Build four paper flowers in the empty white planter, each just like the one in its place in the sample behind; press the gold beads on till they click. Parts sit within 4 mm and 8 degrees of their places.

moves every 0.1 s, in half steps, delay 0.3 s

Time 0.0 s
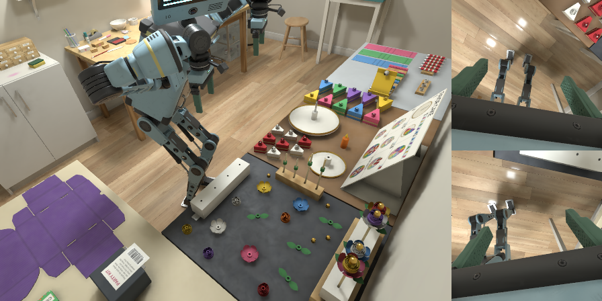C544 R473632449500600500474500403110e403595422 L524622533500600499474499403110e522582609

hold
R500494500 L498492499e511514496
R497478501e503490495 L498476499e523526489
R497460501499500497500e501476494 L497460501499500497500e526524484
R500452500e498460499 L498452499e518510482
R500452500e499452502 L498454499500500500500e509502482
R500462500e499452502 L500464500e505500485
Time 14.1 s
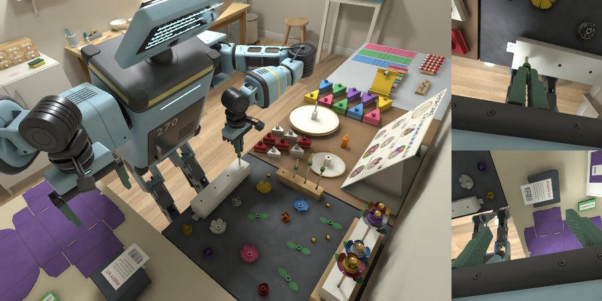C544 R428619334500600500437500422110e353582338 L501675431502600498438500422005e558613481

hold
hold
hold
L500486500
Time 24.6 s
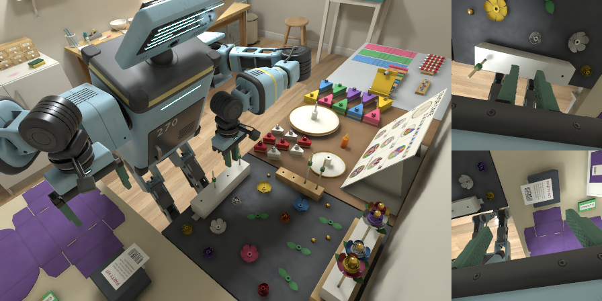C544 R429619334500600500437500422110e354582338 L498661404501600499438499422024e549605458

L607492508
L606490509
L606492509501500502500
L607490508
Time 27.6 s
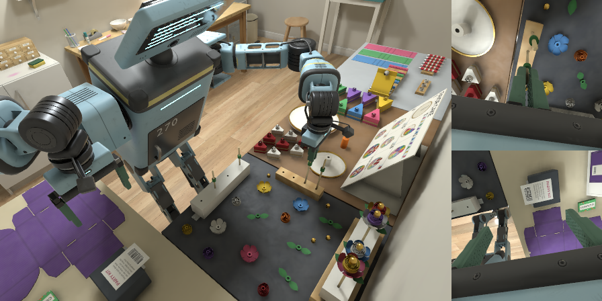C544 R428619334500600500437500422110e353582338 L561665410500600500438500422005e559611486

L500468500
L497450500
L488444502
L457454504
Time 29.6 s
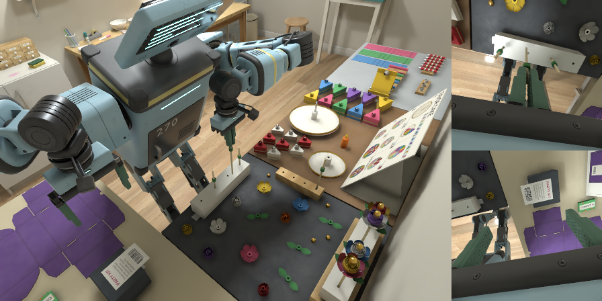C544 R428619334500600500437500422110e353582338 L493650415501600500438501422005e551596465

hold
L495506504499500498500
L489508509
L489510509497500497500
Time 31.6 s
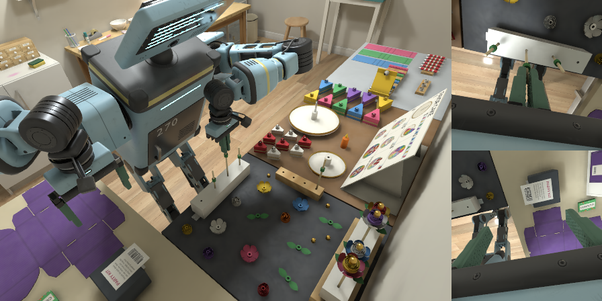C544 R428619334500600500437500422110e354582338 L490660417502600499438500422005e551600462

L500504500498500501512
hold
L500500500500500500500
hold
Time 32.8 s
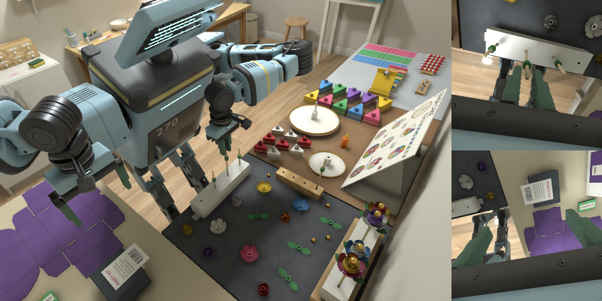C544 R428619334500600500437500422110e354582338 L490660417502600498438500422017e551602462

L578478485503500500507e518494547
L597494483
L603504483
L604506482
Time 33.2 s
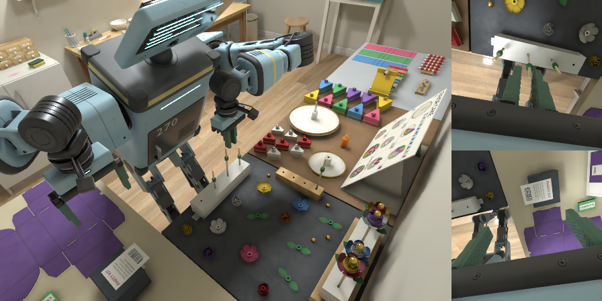C544 R428619334500600500437500422110e353582338 L497651416502600498438500422017e552597467

L604506482500500500500
L604508482
L606508481e505506519
L603508480
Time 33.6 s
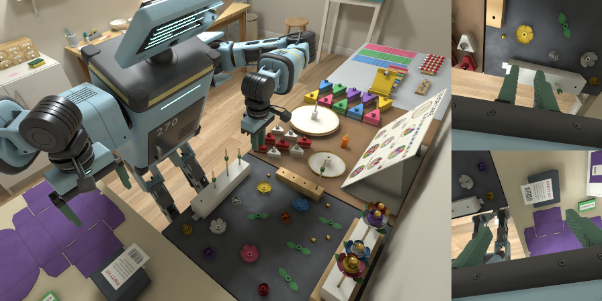C544 R428619334500600500437500422110e353582338 L520652412501600499438500422024e556601478

L603506480502500499500
L603506480
L601508482500500500500
L588508485
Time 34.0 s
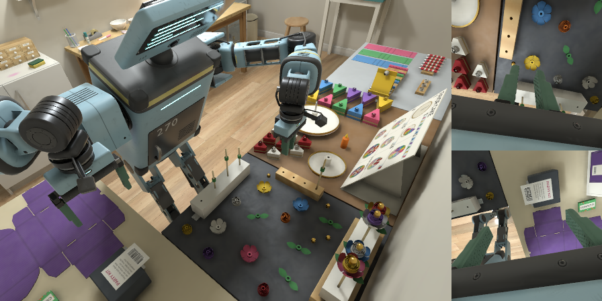C544 R428619334500600500437500422110e354582338 L543653408500600499438500422024e558603483

L574504486
L551502489502500499500
L531502493
L513502497
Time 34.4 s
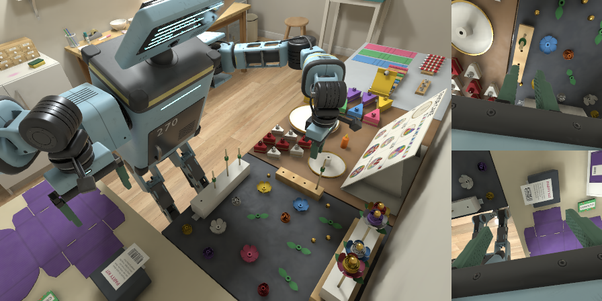C544 R429619334500600500437500422110e354582338 L564655404500600500438500422024e558606481

hold
L500500500
hold
L500502500
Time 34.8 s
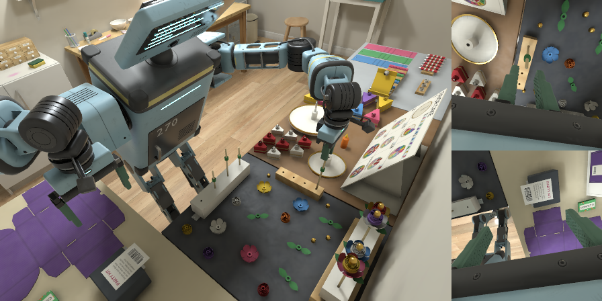C544 R428619334500600500437500422110e354582338 L570655403500600501438500422024e557606478

L500510500
L500522500500500500493
L501536502
L503542500
L500536500
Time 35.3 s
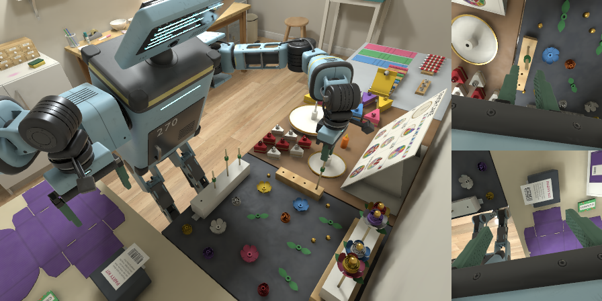C544 R428619334500600500437500422110e354582338 L570657403500600500438500422024e557607478

L499522498
L500510500
hold
hold
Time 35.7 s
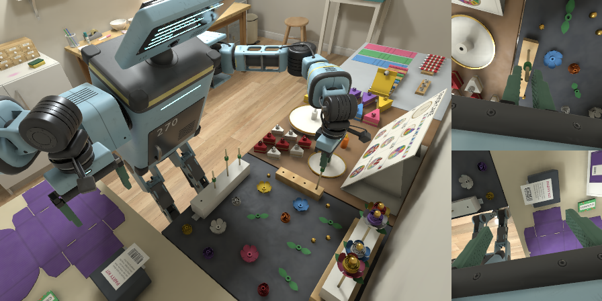C544 R428619334500600500437500422110e354582338 L570664403500600501438501422017e558611478

L500500500500500500489
hold
hold
L501500502500500500500
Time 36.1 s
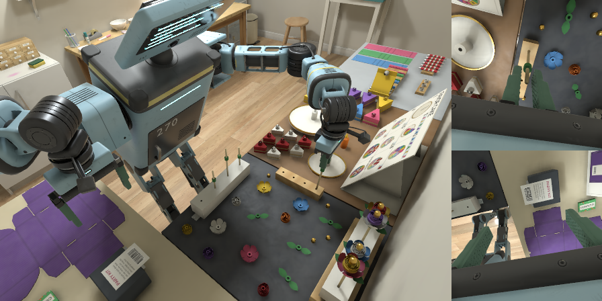C544 R428619334500600500437500422110e354582338 L570665403500600500438500422016e558611478

L501500502
hold
hold
L501484502
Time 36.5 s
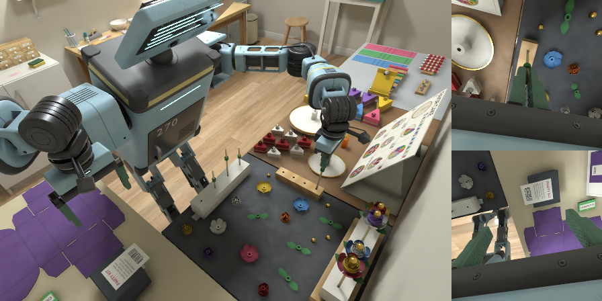C544 R428619334500600500437500422110e353582338 L570665403500600500438499422005e558611479

L501468502
L497452500
L489446499e496468495
L462452495e495466494
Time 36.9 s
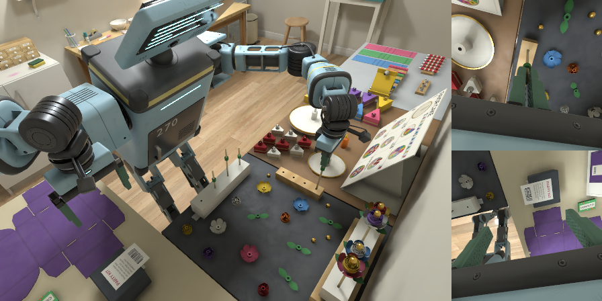C544 R428619334500600500437500422110e354582338 L570663403500600500438499422005e558611479

L431466489
L410482486
L399494484
L395498483
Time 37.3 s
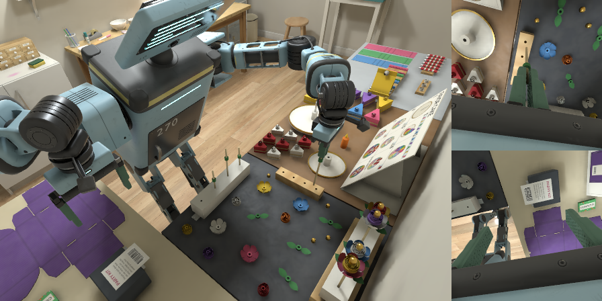C544 R428619334500600500437500422110e354582338 L564653402500600500438500422005e557605478

L395498483
L396500484
L398500486
L395500485e479484455
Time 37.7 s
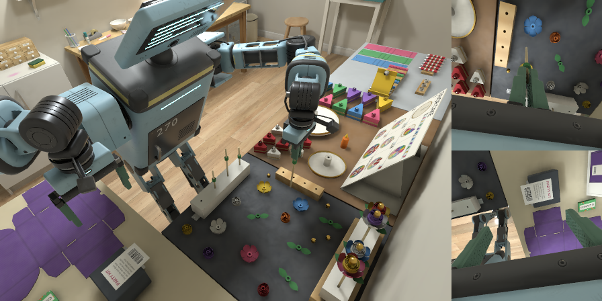C544 R428619334500600500437500422110e354582338 L542651399500600500438501422005e556603474

L394500484e475486451
L396498484e471492446
L396500484e467492444
L396500484498500501500
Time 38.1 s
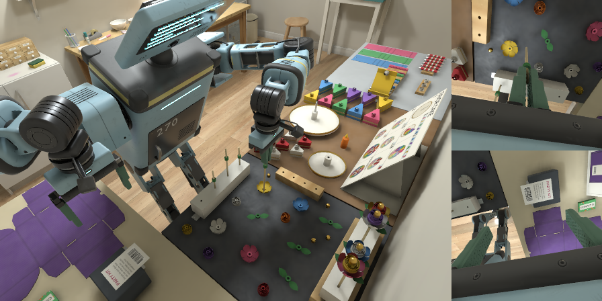C544 R428619334500600500437500422110e354582338 L522651396500600501438501422005e552601465

L396500484
L396498484
L399500484
L412500487
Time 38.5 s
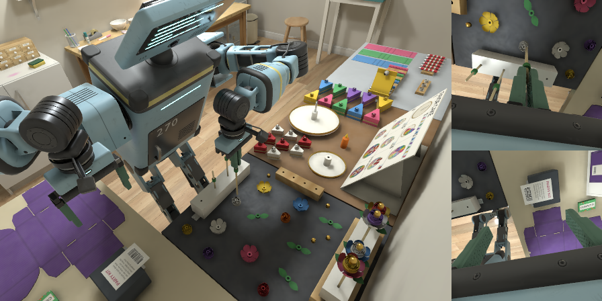C544 R428619334500600500437500422110e354582338 L496651391500600500438500422005e545599453

L427500490
L448500493
L468500495
hold
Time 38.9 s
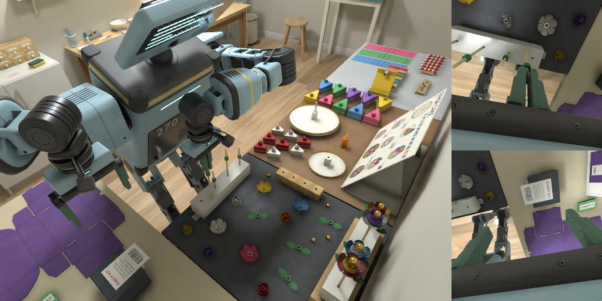C544 R428619334500600500437500422110e354582338 L475651388500600500438501422005e534597440

L497500500
hold
hold
L495504504499500498500
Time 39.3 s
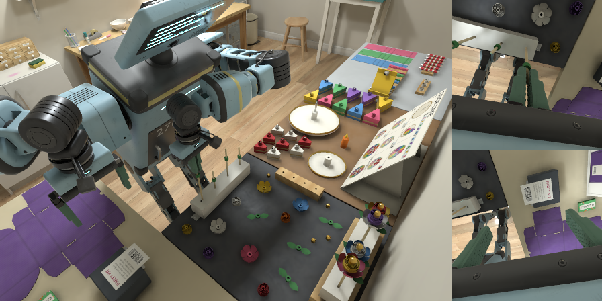C544 R428619334500600500437500422110e354582338 L469651387500600500438500422005e528597435

L489508509496500498500
L491508508
L495508504499500498500
L498510501
L498510501
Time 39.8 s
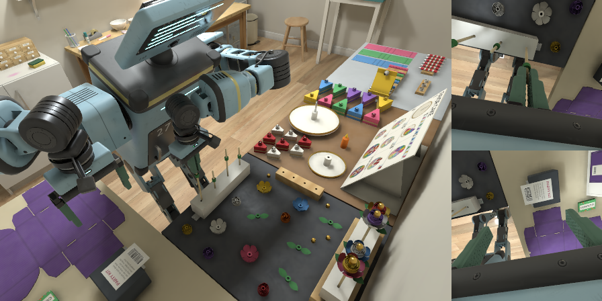C544 R428619334500600500437500422110e354582338 L468652388501600499438500422005e528597435

L498512501
L500516500
hold
L500504500
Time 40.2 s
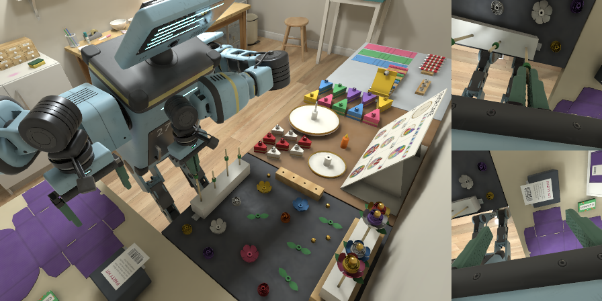C544 R428619334500600500437500422110e354582338 L467654389501600498438500422005e528598435

L500500500
hold
L500500500
L500510500
L500520500
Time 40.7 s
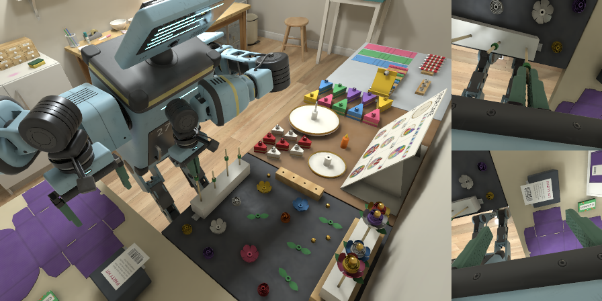C544 R428619334500600500437500422110e354582338 L467656389501600499438500422005e528599435

L500524500
L500524500e499504498
L500518500
L500512500
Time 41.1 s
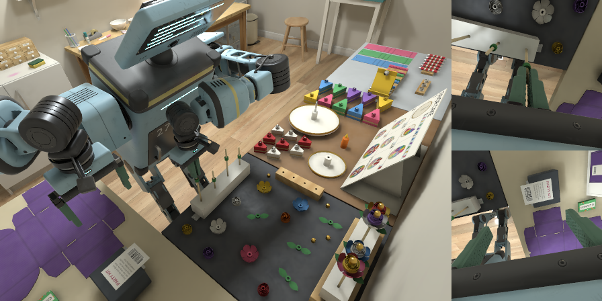C544 R428619334500600500437500422110e354582338 L467659389501600498438500422005e528600434

L500508500
L500504500500500500512
hold
hold
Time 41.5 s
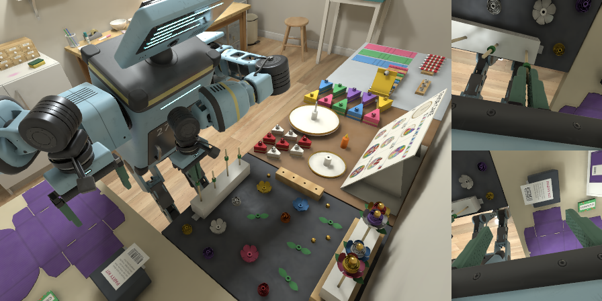C544 R428619334500600500437500422110e353582338 L467663389501600499438500422005e528601434

hold
hold
hold
hold
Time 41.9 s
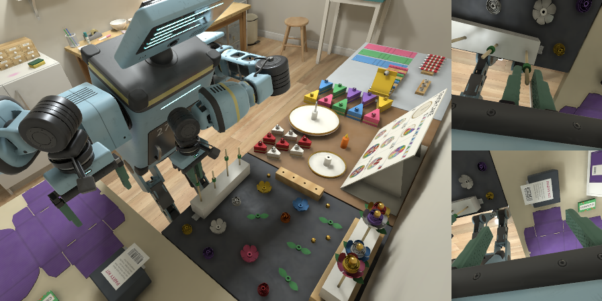C544 R428619334500600500437500422110e353582338 L467663389501600499438500422017e528601434

L500484500
L500468500
L504458499500494500500
L513462497500486500500
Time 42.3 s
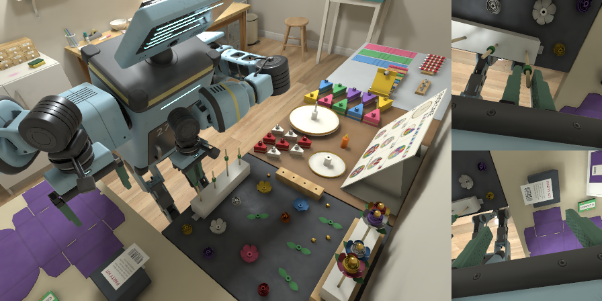C544 R428619334500600500437500422110e353582338 L467663389501600499438500422017e528601434

L536488494500480500500
L561522489500476500500
L578548488501474502500
L585560487501474502511
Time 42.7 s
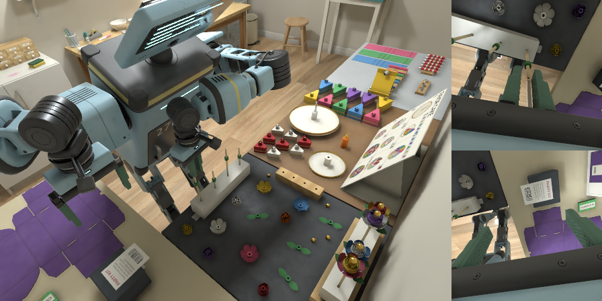C544 R428619334500600500437500422110e353582338 L469655388502600498443500418017e529597435

L585566487500474500500
L584566486500472500500
L584566486500474500500
L584568486500474500500
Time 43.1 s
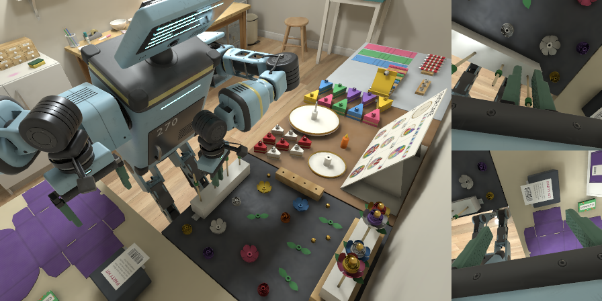C544 R429619334500600500437500422110e353582338 L487665386501600499461500408024e537603441

L579574486500474500500
L571578488500474500500
L552576491500474500500e505536506
L532570495500474500500
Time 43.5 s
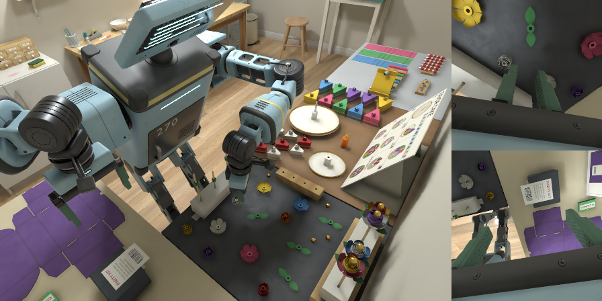C544 R428619334500600500437500422110e353582338 L505680383500600500481500402028e543612447

L516552497499480498500
L507532499499486498500
L500514500
L500504500500498500500
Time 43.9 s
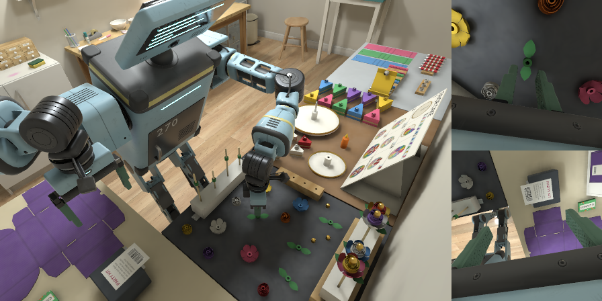C544 R428619334500600500437500422110e354583338 L516697381500600501500501400028e544621449

hold
L500500500
L498502501500500500497
L500514500500496500496
L502526499500494500500
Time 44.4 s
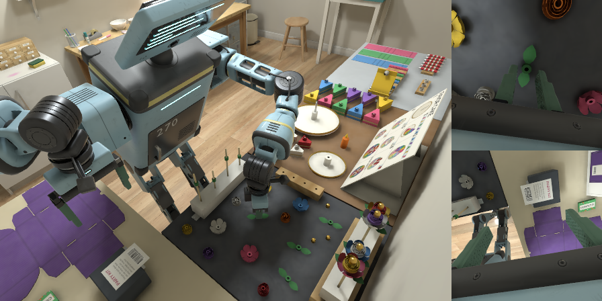C544 R428619334500600500437500422110e354582338 L516700381500600500505500400028e544623449

L500528500500496500497
L500522500
L500514500500500500497
hold
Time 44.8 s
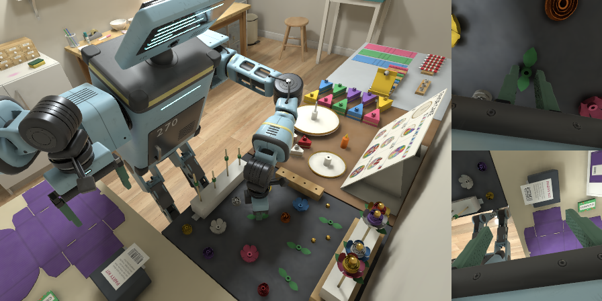C544 R428619334500600500437500422110e354582338 L516703381500600500508500400021e543625448

L500500500500500500497
hold
L500500500500500500497
hold
